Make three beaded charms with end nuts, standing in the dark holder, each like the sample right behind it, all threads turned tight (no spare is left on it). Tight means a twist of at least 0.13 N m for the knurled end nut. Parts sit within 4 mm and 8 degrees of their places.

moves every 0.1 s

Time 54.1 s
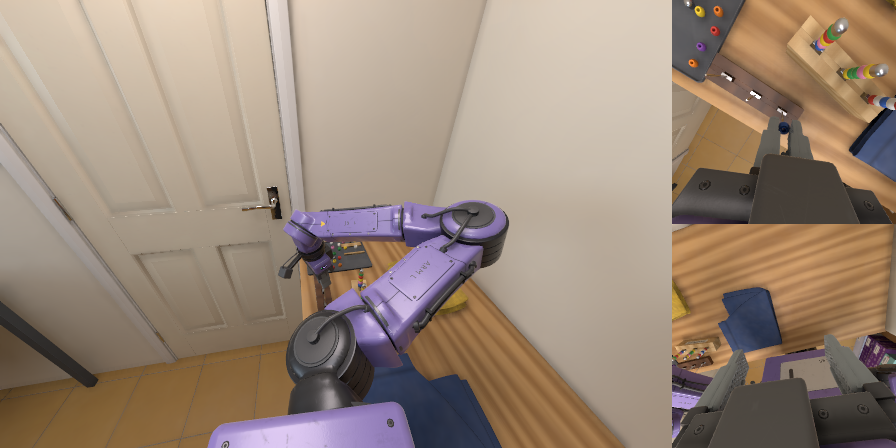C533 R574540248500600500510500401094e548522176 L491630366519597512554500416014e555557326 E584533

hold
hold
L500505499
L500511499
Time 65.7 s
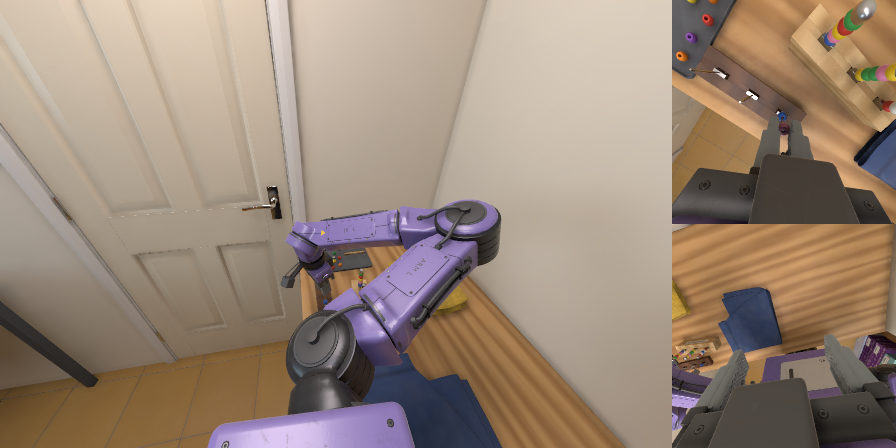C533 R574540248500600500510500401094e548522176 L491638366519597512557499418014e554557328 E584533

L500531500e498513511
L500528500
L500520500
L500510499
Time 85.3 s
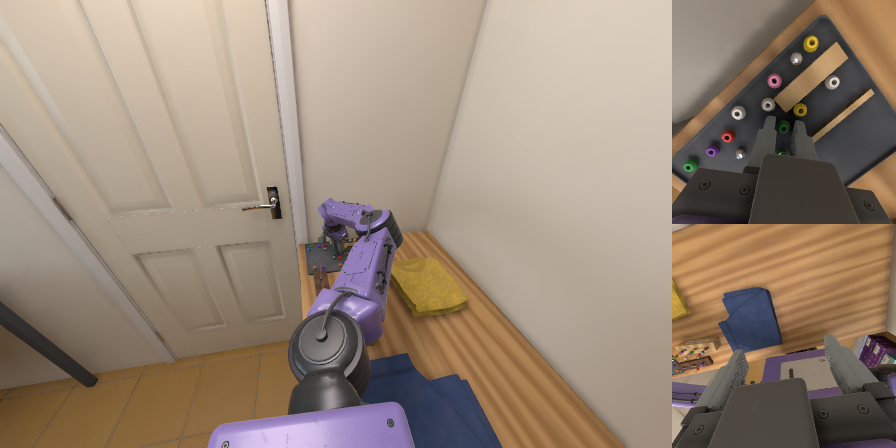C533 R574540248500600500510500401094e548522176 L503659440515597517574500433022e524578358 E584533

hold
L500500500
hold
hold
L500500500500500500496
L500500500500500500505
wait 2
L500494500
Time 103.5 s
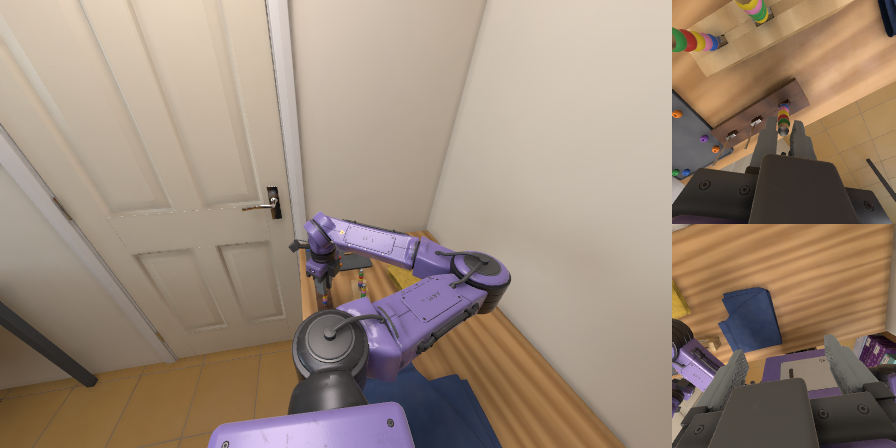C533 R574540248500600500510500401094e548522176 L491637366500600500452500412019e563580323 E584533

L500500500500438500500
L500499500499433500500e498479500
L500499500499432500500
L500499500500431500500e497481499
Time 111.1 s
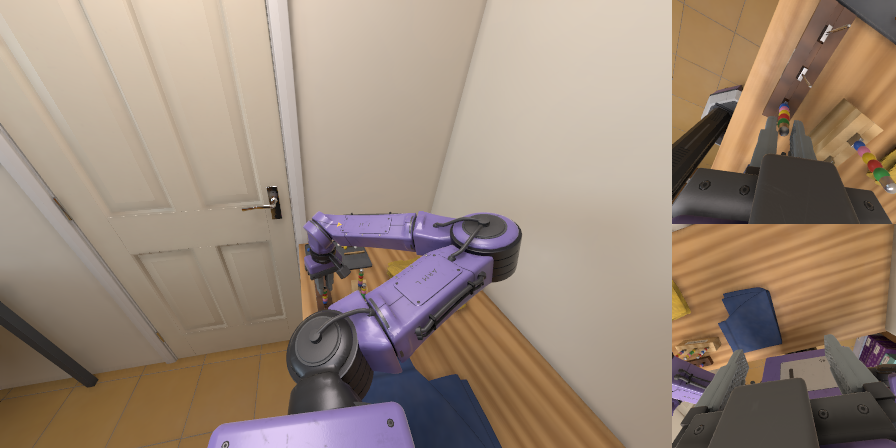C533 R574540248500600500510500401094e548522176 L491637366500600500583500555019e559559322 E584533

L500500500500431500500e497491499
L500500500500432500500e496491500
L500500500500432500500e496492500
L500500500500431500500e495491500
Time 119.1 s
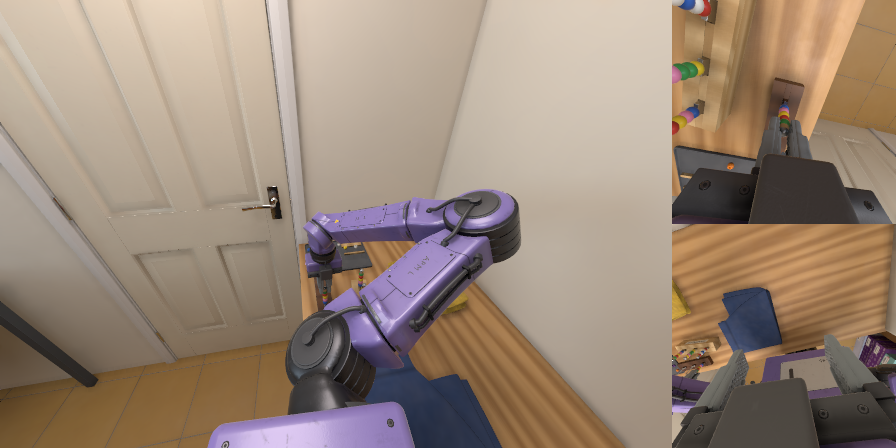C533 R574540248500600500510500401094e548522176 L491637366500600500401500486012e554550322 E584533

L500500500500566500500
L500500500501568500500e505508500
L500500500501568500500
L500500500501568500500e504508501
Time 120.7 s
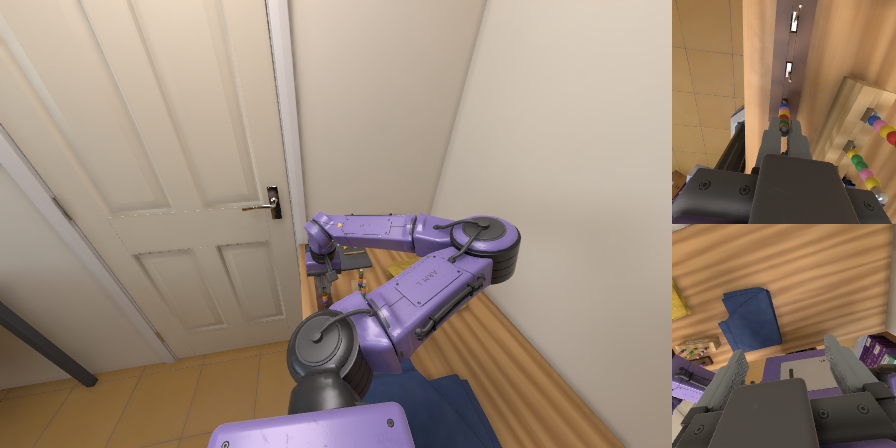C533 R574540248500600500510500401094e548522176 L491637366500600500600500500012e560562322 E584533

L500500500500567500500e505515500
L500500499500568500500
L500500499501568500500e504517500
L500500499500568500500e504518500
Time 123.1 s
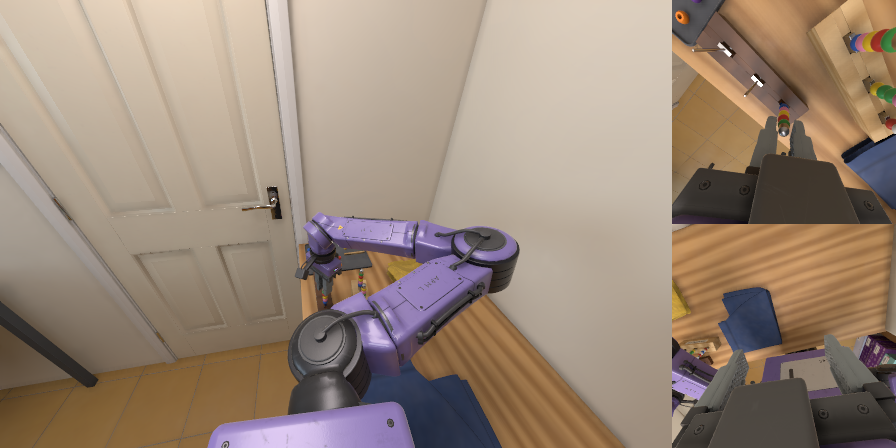C533 R574540248500600500510500401094e548522176 L491637366500600500579500438019e561566322 E584533

L500499500500431500500e496485499
L500500500500432500500
L500500500500432500500e496488499
L500500500500432500500e495488500
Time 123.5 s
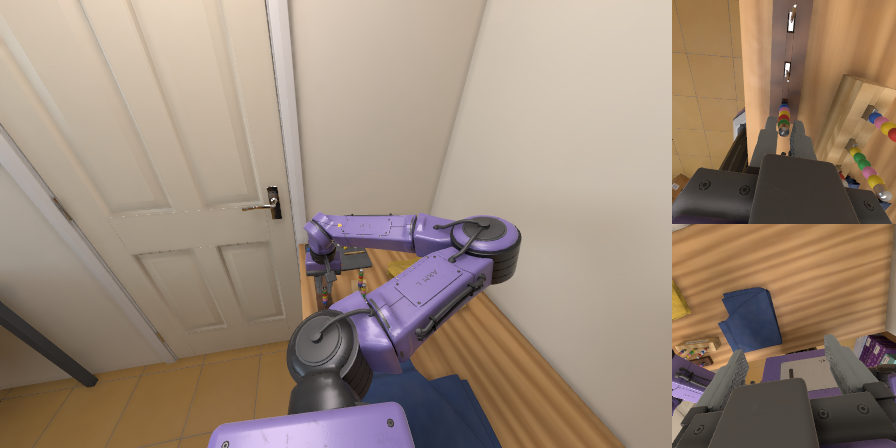C533 R574540248500600500510500401094e548522176 L491637366500600500599500517019e559561322 E584533

L500500500500431500500e496490500
L500499500500431500500e496489500
L500500499500431500500e495490500
L500500499500432499500e496490500
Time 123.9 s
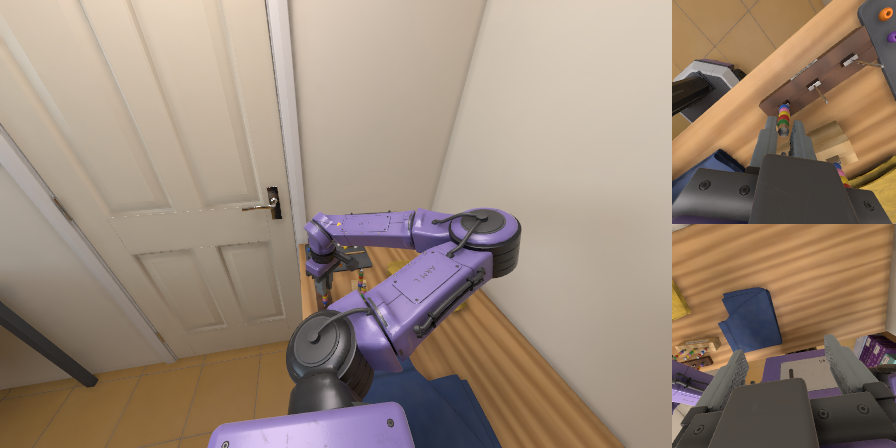C533 R574540248500600500510500401094e548522176 L491637366500600500554500584019e558557322 E584533

L500500500500432500500
L500499500500431500500e496491499
L500499500500431500500e497493499
L500500500500431500500
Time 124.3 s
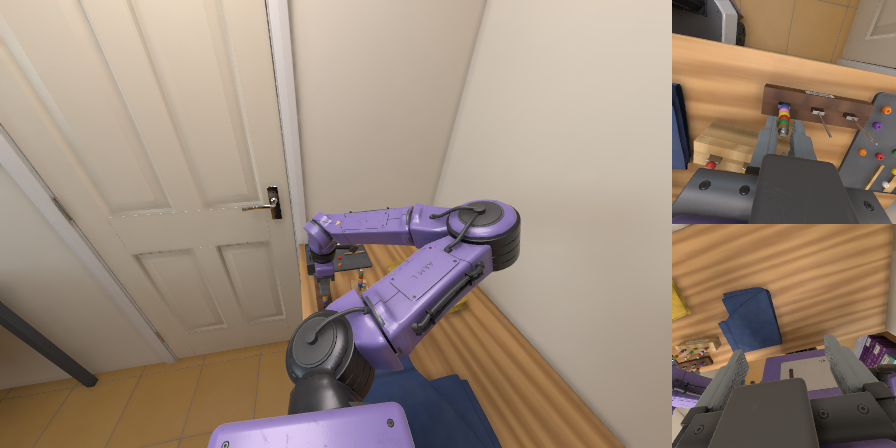C533 R574540248500600500510500401094e548522176 L491637366500600500474500596019e556554322 E584533

L500500500500432500500e497493499
L500500500500432500500e497494499
L500500500500431500500
L500500500500431500500e499495499
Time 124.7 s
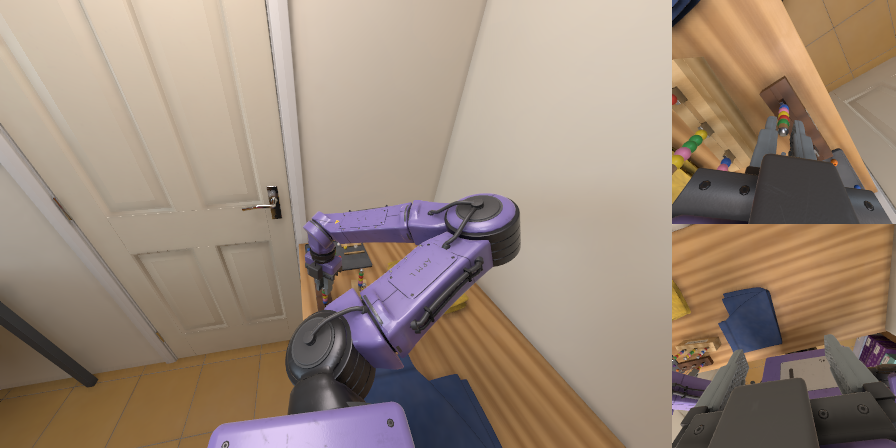C533 R574540248500600500510500401094e548521176 L491637366500600500411500546019e555551322 E584533

L500500500500431500500
L500499499500435500495e499497499
L500499499500454500500
L500500500500479500493
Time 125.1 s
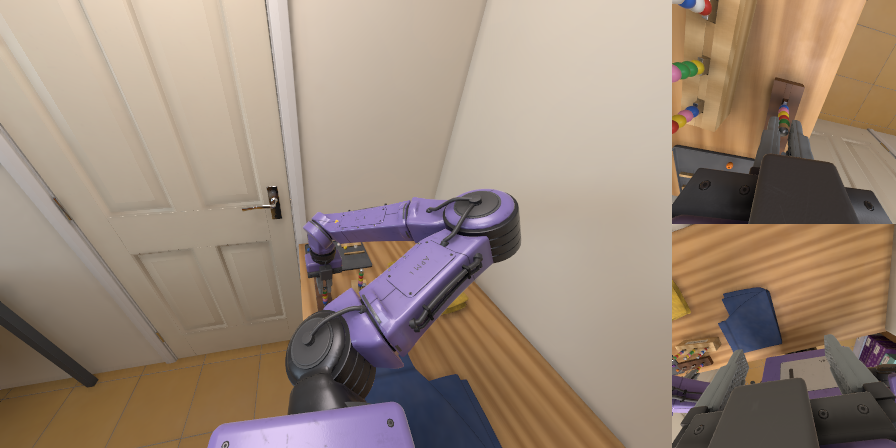C533 R574540248500600500510500401094e548522176 L491637366500600500404500471014e554550321 E584533

L500500500500514500500
L500500500500542500500e503504500
L500500500500560500500
L500500500500566500500e504507500
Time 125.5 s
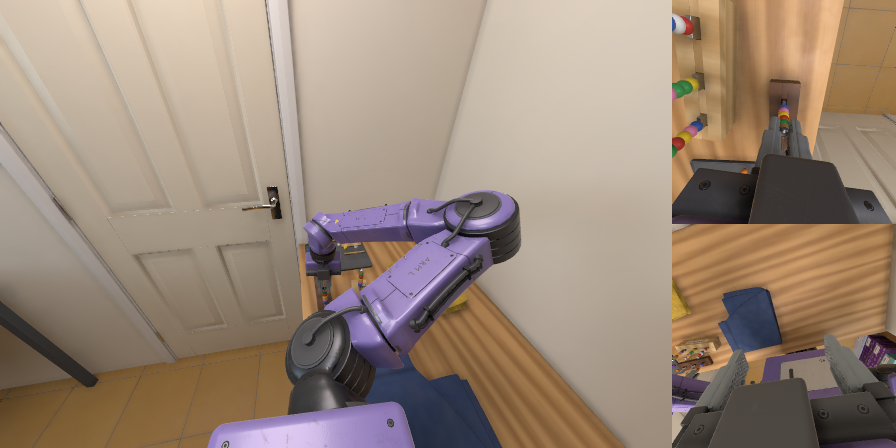C533 R574540248500600500510500401094e548522176 L491637366500600500400500506012e555550322 E584533

L500500500500568500500
L500500500500568500500e503507501
L500500500500568500500e504507501
L500500500500568500500
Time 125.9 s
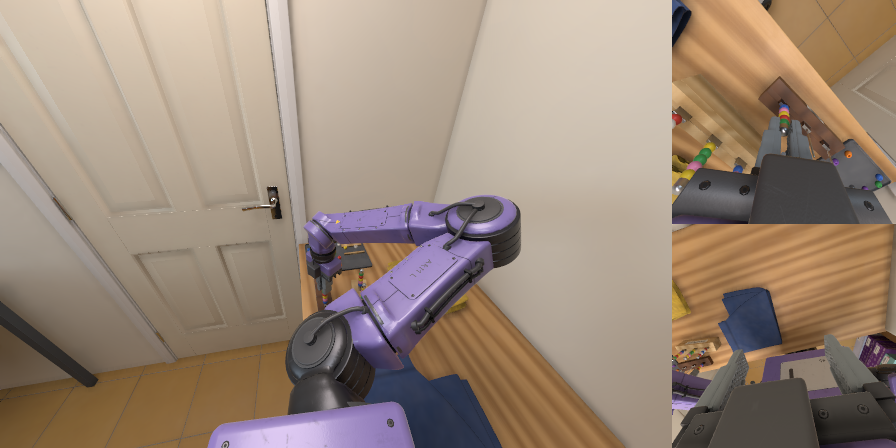C533 R574540248500600500510500401094e548522176 L491637366500600500436500577012e556553322 E584533

L500500500500568500500e503507501
L500500500500568500500e503508501
L500500500500567500500e503510501
L500500500500567500500e503510501
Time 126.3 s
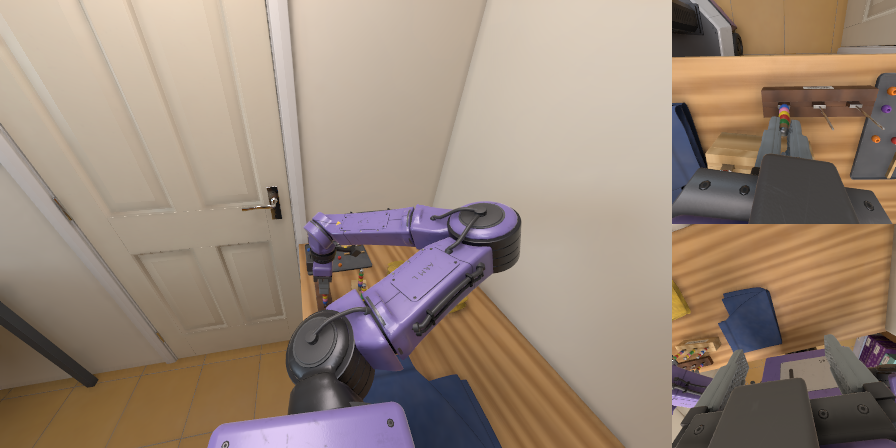C533 R574540248500600500510500401094e548522176 L491637366500600500513500599012e557555322 E584533

L500500500500568500500
L500500499500568500500e503510501
L500500499500568500500e504511501
L500500499500568500500e505513501
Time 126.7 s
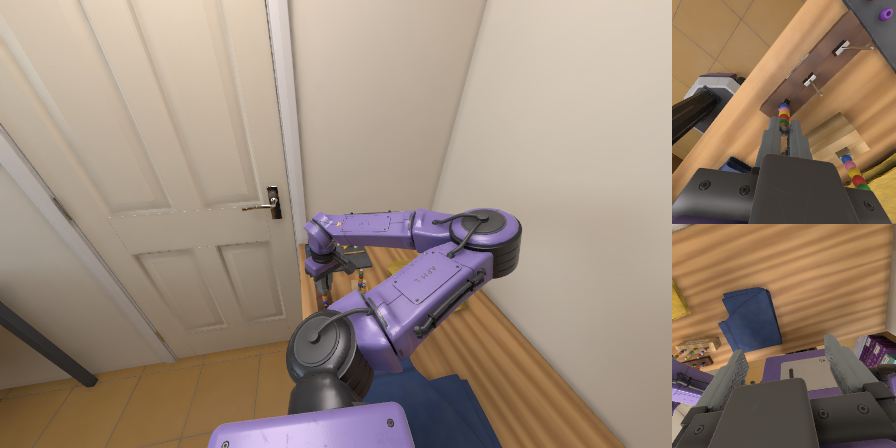C533 R574540248500600500510500401094e548522176 L491637366500600500581500558012e558558322 E584533

L500500500500568500500
L500500500500568500500e504513501
L500500500500568500500
L500500500500568500500e505518501
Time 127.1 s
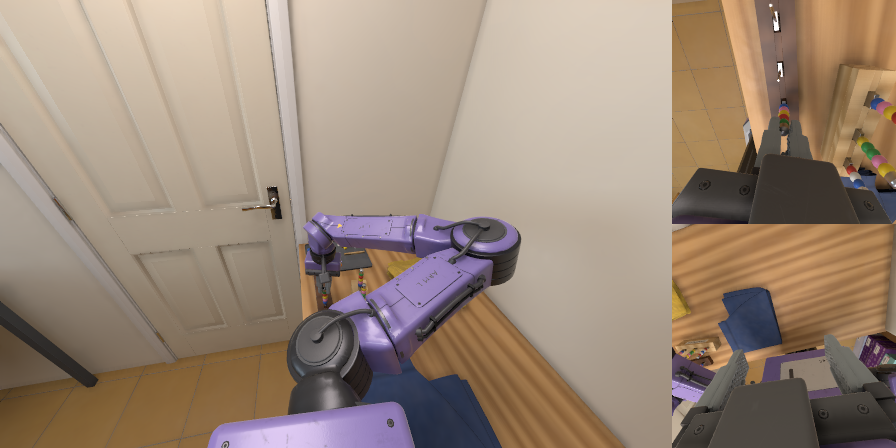C533 R574540248500600500510500401094e548522176 L491637366500600500598500480013e560563322 E584533

L500500500500568500500
L500500500500568500500e504518501
L500500500500568500500
L500500500500568500500e504517500
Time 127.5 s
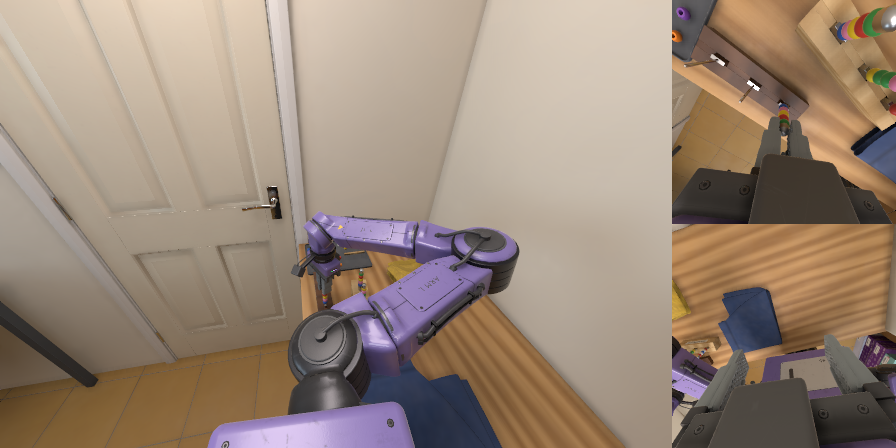C533 R574540248500600500510500401094e548522176 L491637366500600500552500415013e561568322 E584533

L500500500501568500500
L500501499501568500500e503520500
L500501499500568500500
L499501500500564500500e503522501
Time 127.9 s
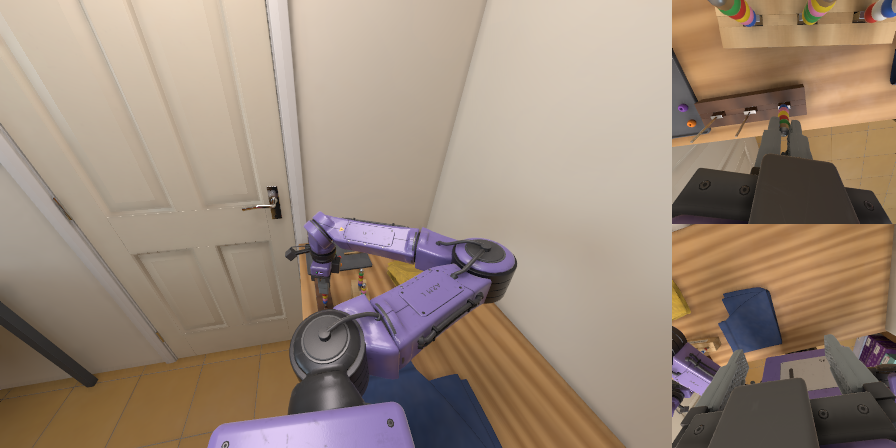C533 R574540248500600500510500401094e548521177 L491637366500600500473500404013e562574322 E584533

L500500500500545500500
L499500500500523500500
hold
hold
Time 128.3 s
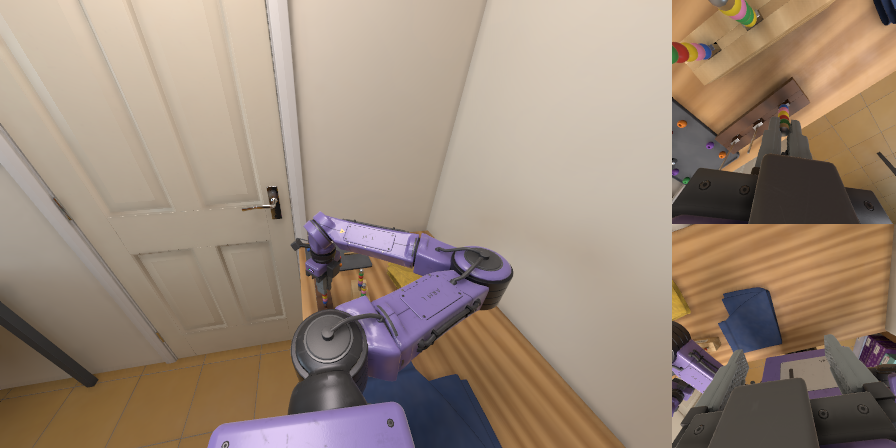C533 R574540248500600500510500401094e548522176 L491637366500600500438500422012e563578323 E584533

hold
L500500500500500500510
hold
hold
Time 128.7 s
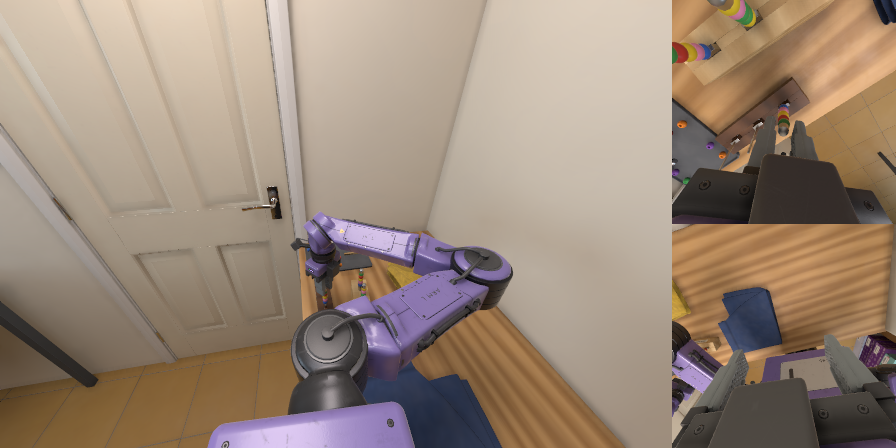C533 R574540248500600500510500401094e548522176 L491637366500600500437500422022e563578323 E584533

hold
L500499500
L500494499500498500500
L500488500500494500500
L501478503500489499500
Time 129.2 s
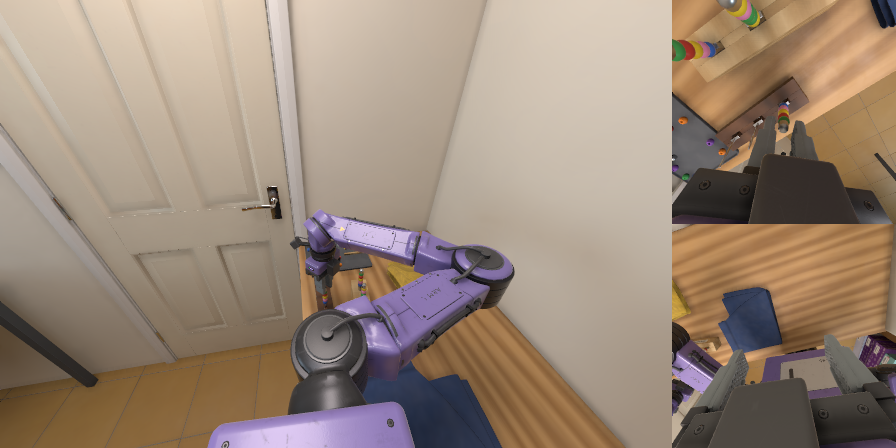C533 R574540248500600500510500401094e548522176 L491635366500600500441500420022e563577323 E584533

L503472508499484499500e496482503
L506477521499480498500e493481508
L510486535499477498500e490484513
L512495546499476498500e486484518
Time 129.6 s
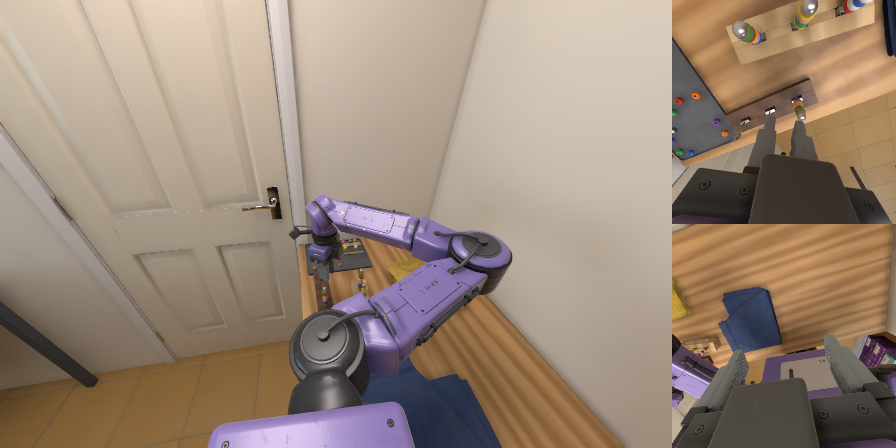C533 R574540248500600500510500401094e548522176 L493627374502600499462500408022e560571325 E584533

L514498551499476498500e484485520
L513497551499476497500e483486521
L513494550500476497500
L511487547501476498500
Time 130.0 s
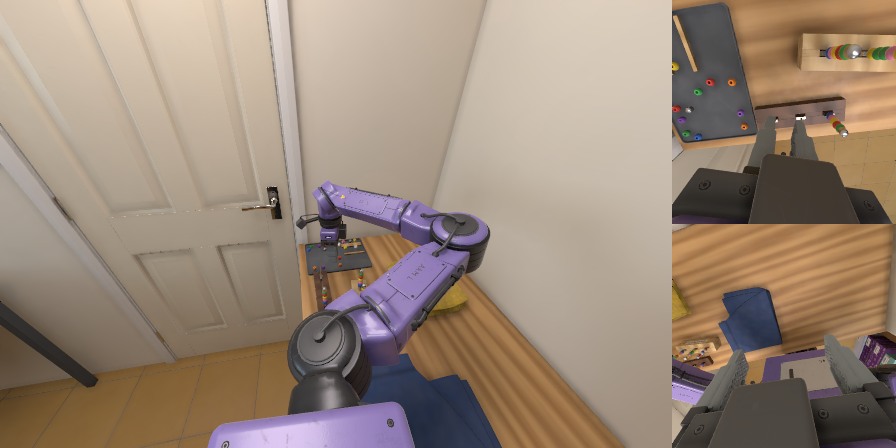C533 R574540248500600500510500401094e548522176 L498626392505600499490499400022e555566332 E584533

L510481545501476498500
L509474543501476498500e479483516
L508471541501476497500e478483515
L507471538501476497500e479486514
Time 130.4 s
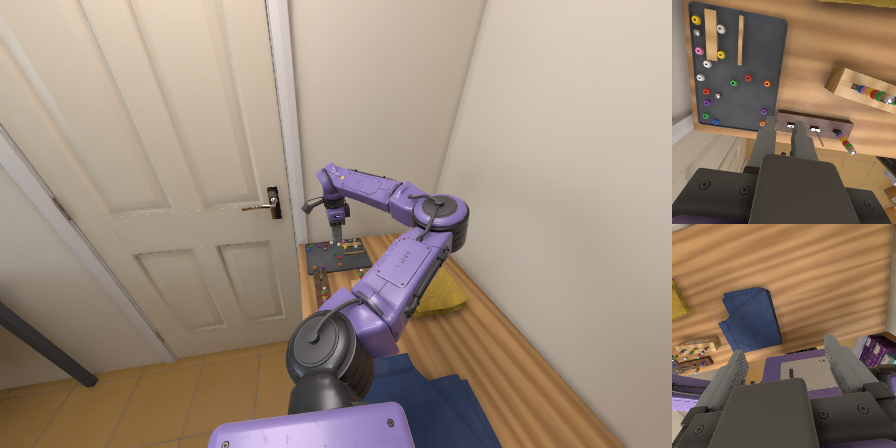C533 R574540248500600500510500401094e548522176 L501617407508600501520499402022e547559338 E584533

L506473536501476497500
L506477535501476498500
L506482533502476498500
L506487531502476498500
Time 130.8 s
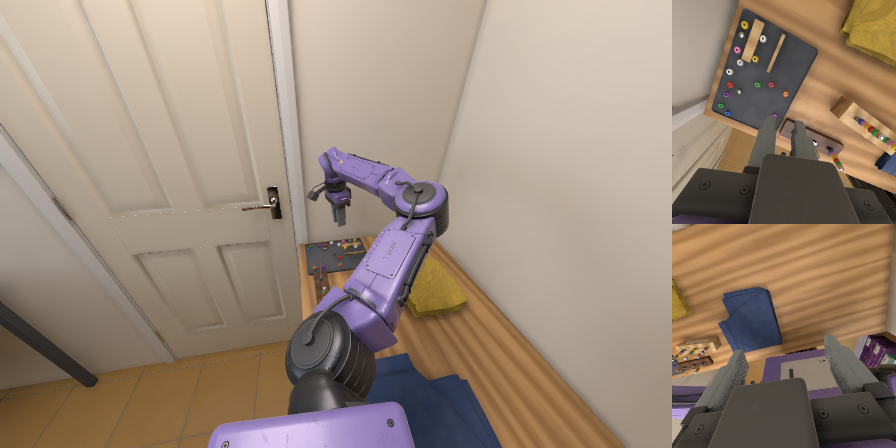C533 R574540248500600500510500401094e548522176 L503610419510599505547499412022e540555343 E584533

L506492529502476498500
L506498526502477498500e489504510
L505504524502477498500e492508509
L505511521502476498500
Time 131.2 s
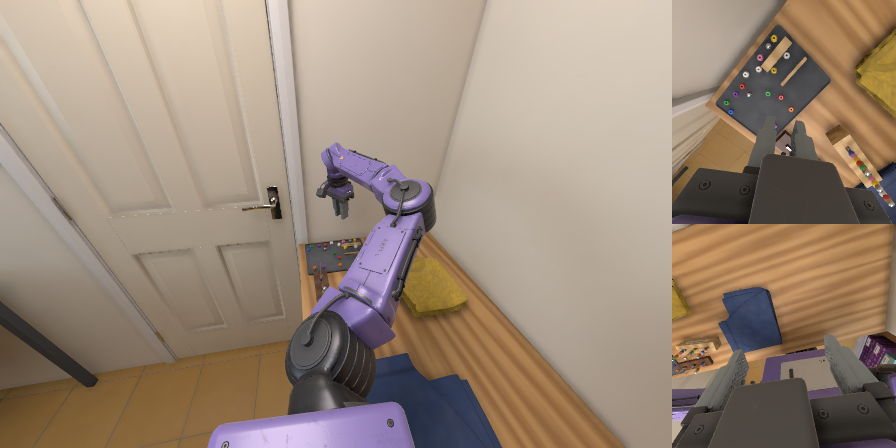C533 R574540248500600500510500401094e548522176 L505609428510599509570500429022e535555346 E584533

L505517518502476498500
L504525514502476499500
L504533511503476499500
L503541507503476499500e511521501
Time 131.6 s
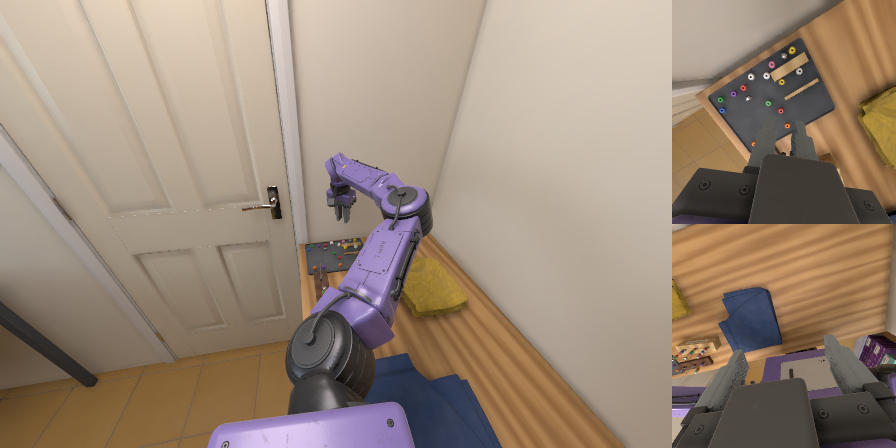C533 R574540248500600500510500401094e548522176 L506619433508599514588500452022e535560348 E584533

L503547505503476499500e513525500
L503551503502476499500e512527500
L504552503502477499500e511527499
L504551504503477500500
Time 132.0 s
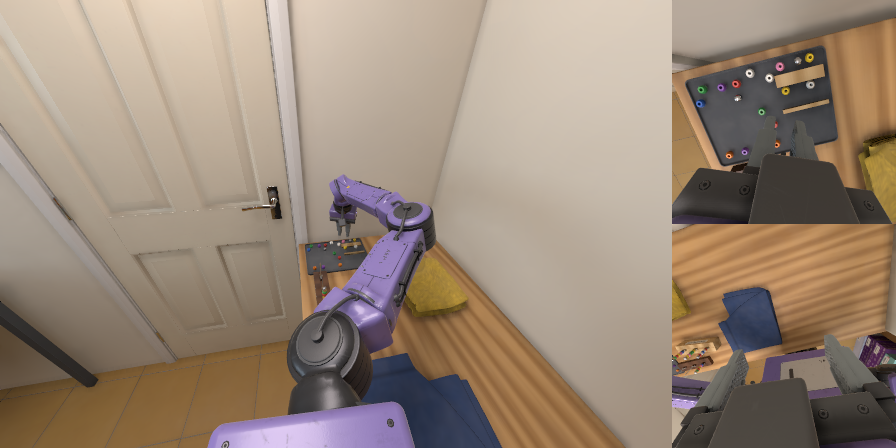C533 R574540248500600500510500401094e548522176 L508636435504598519598500479022e539569348 E584533

L504547507503477500500
L504539513502478500500
L505529518502481500500
L504518518502486500500
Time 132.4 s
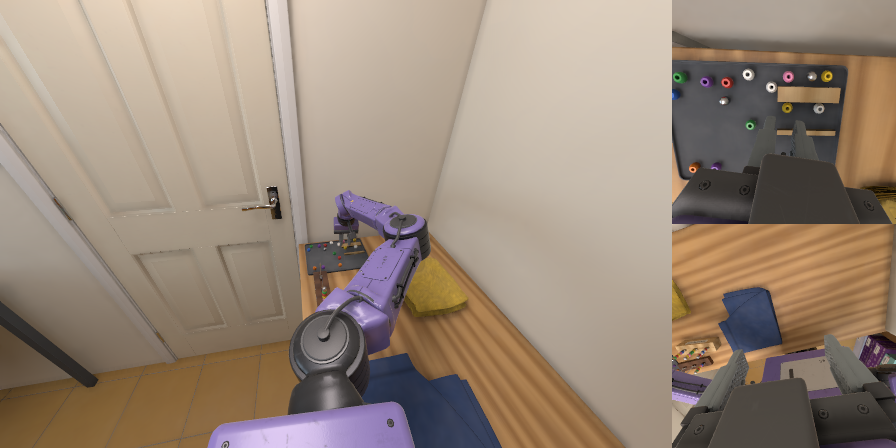C533 R574540248500600500510500401094e548522176 L509650439499598522600500505022e538577350 E584533

L504510514502491500500
L502503508
hold
hold
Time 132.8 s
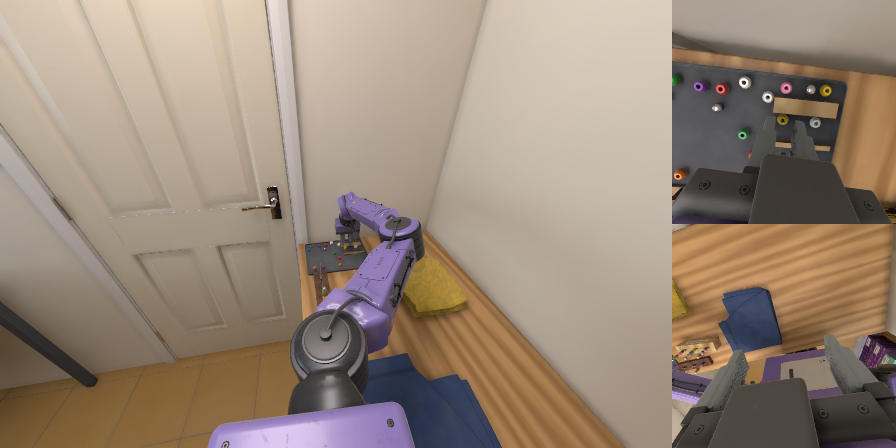C533 R574540248500600500510500401094e548522176 L510652442497597523599500511022e536579352 E584533

L500500500500500500500
hold
hold
L500503500500499500500
L500507499500497500500
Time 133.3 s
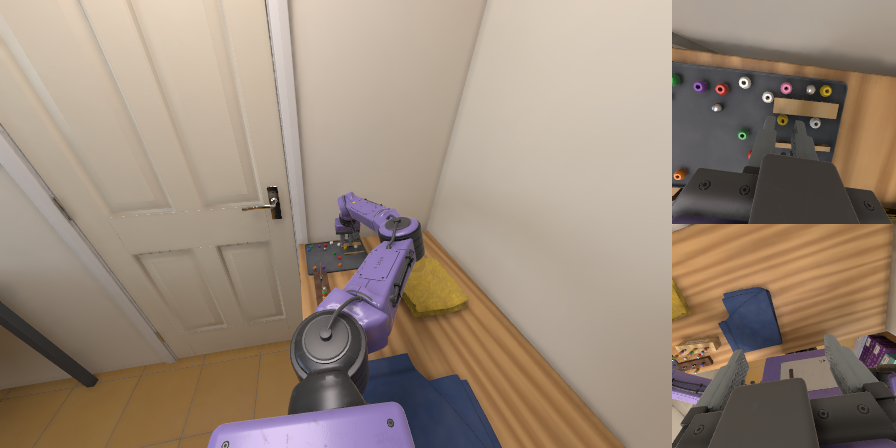C533 R574540248500600500510500401094e548522176 L510652442497597523599500511022e536580352 E584533

L500513499500496500500e500509501
L499518499500496500500e499512502
L499517500500497500500e498511501
L500513500e498508502
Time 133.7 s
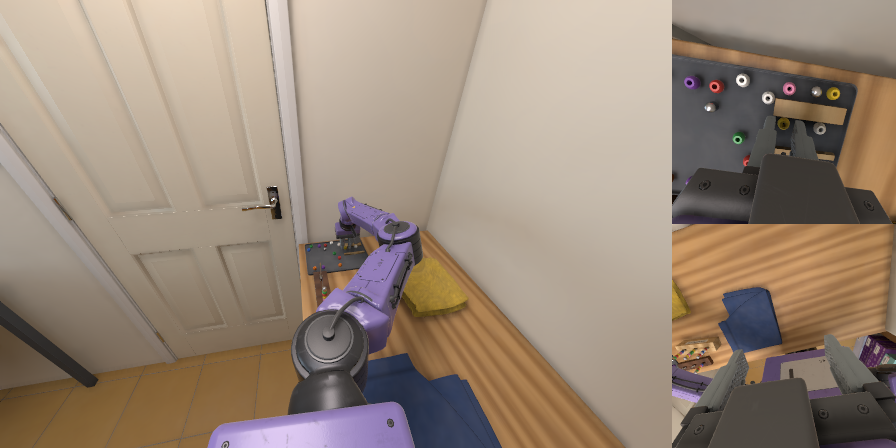C533 R574540248500600500510500401094e548522176 L510657442496597522599500516022e536583352 E584533

L500506500e499504501
hold
L500500499
L500500500500500500489
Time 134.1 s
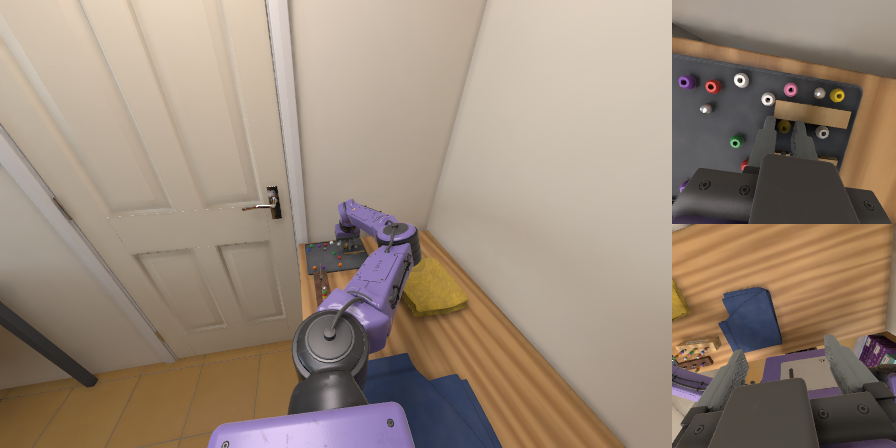C533 R574540248500600500510500401094e548521176 L510659442496597522599500516022e536584352 E584533

hold
L500500500
hold
L500500500500500500496
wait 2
L500493499
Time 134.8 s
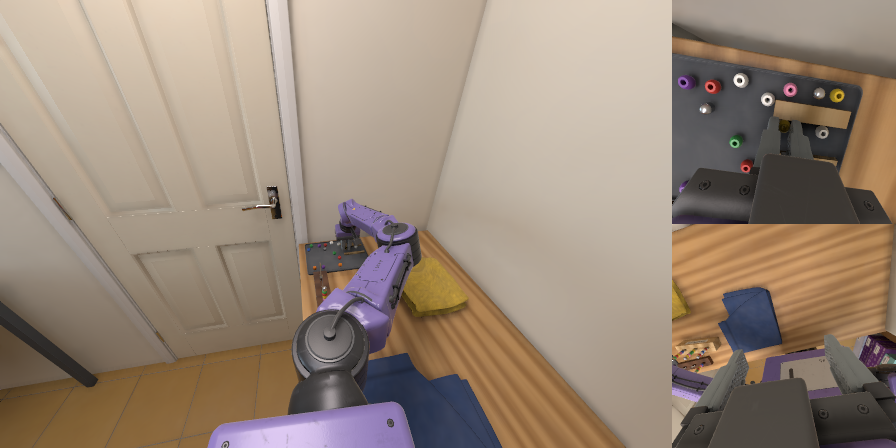C533 R574540248500600500510500401094e548521176 L510659442496597522599500516014e536584352 E584533

L500484498500501500500
L498472493500506500500
L495466485500511500500e512478492
L492468477500517500500e515478489
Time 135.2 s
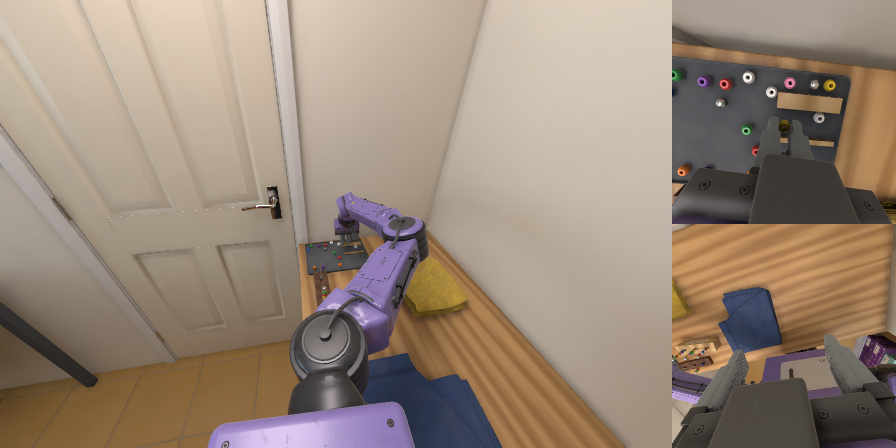C533 R574540248500600500510500401094e548522176 L509650439498597523600500508014e538579350 E584533

L490475472500521500500e516480486
L489480470500523500500e514480486
L489483469499524500500e511482488
L489483468499524500500e509483489
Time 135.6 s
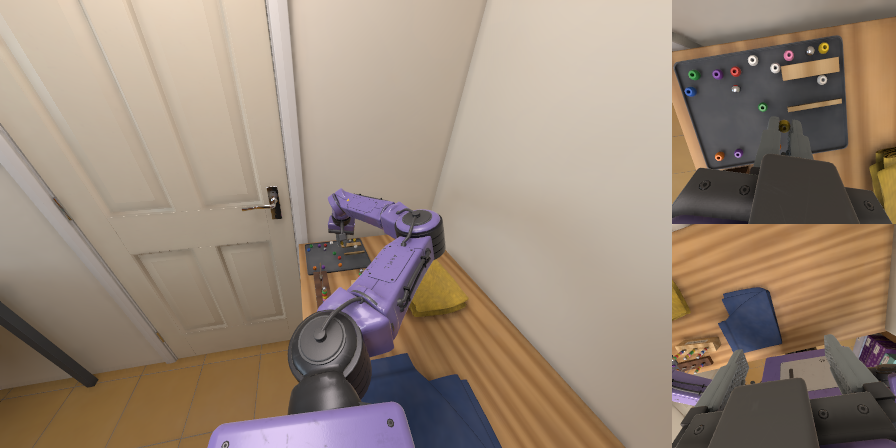C533 R574540248500600500510500401094e548522176 L505642429504597522598500480014e543572346 E584533

L489483468499525500500
L489483467500525500500
L489483468500525500500
L488483467499524500500
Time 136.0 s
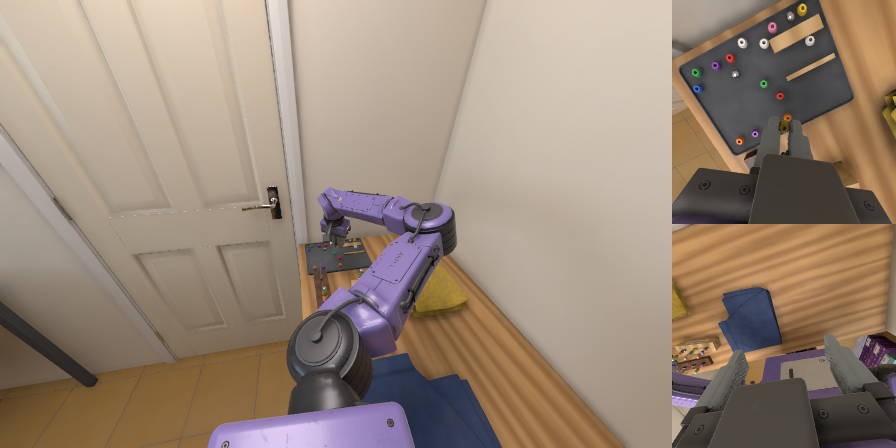C533 R574540248500600500510500401094e548522176 L501636418511597521588500452014e546565342 E584533

L489483468499524500500e503489493
L488485467499524500500
L488487467500525501500
L488490466500525500500
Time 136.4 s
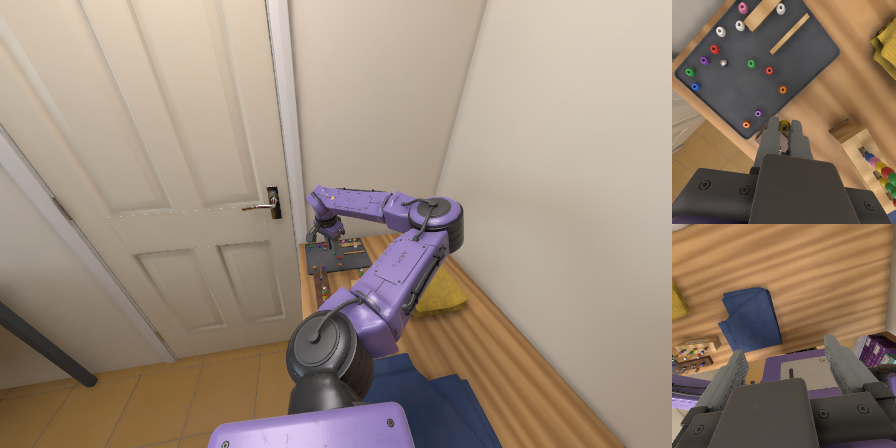C533 R574540248500600500510500401094e548521176 L497631406516597516570500429014e547561339 E584533

L488493465499524500500
L487496464499524500500e502499498
L487498464499524501500
L487500464500524501500
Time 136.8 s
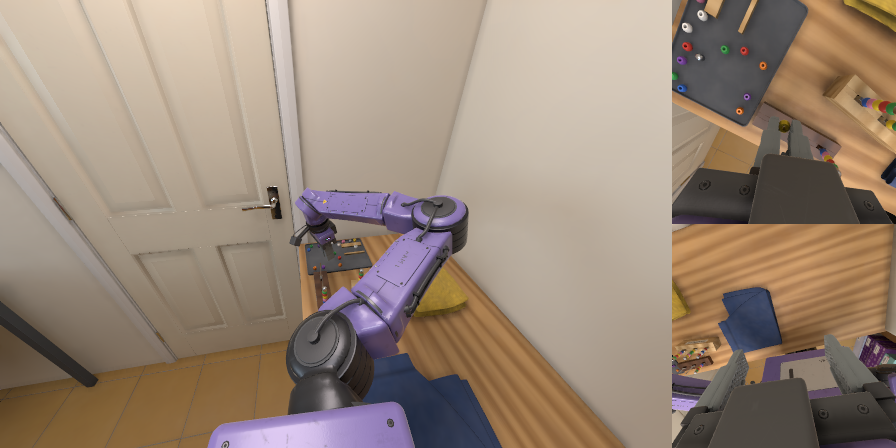C533 R574540248500600500510500401094e548522176 L493630394520597511547500412014e548560338 E584533

L487501465500524500500
L487501467499522500500
L489501471499519500500
L492501478499514500500
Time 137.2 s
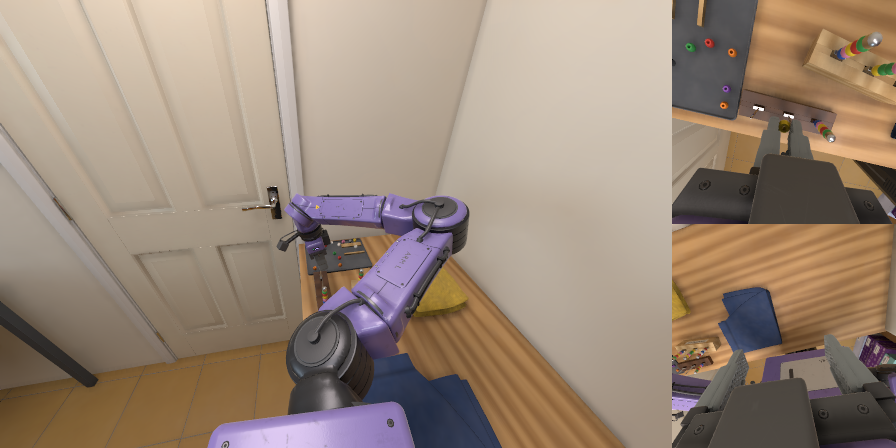C533 R574540248500600500510500401094e548522176 L489630383522597505522500403014e548560338 E584533

L495501485500510500500e501505501
L497500492
hold
hold
hold
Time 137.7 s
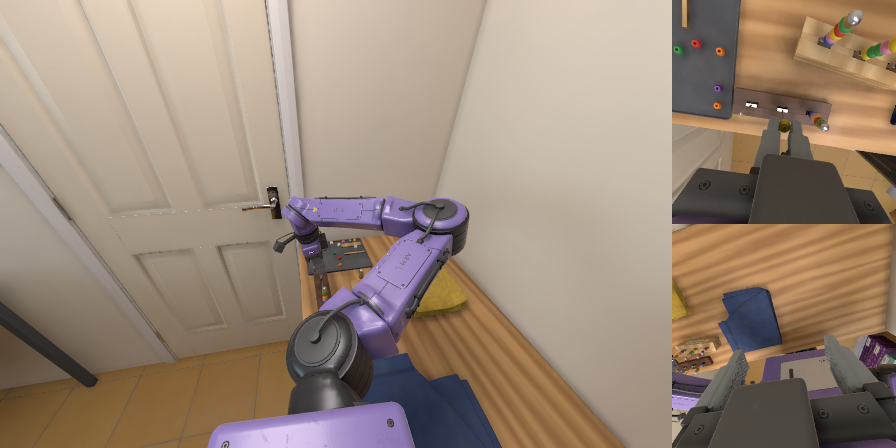C533 R574540248500600500510500401094e548522176 L488630380522597504516500401014e548561338 E584533

L500505500
L500511499
L500515499
L500516500
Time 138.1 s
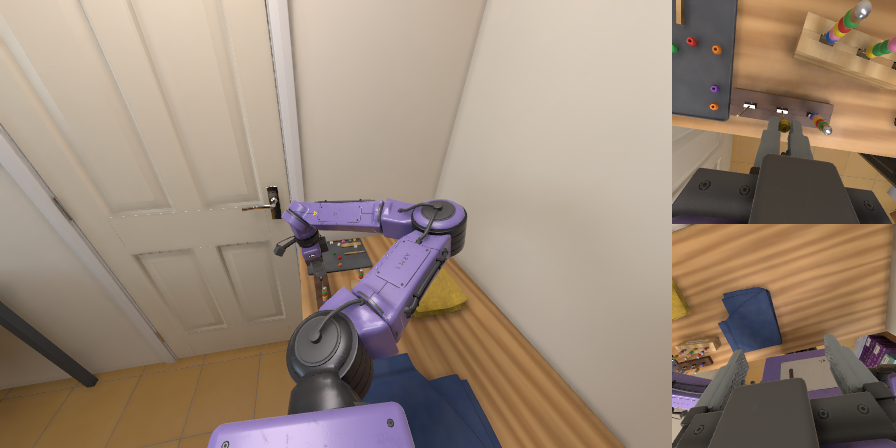C533 R574540248500600500510500401094e548522176 L488634380522597504516500401014e548562339 E584533

L500519500
L500525500
L500533499e498516507
L500538500e498519508
